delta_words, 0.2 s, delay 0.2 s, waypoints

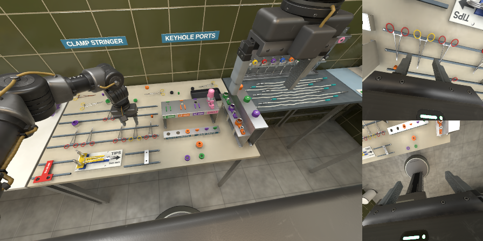R 163 179 229, 0 100 0, 99 0 14, 110. L -268 600 450, 0 100 0, -99 0 -12, 54. Base. Camera 701, 0 79 61, 100 0 0

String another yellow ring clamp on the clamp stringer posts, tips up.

R left 1 L right 4 away 4 ccw 2 B499500500
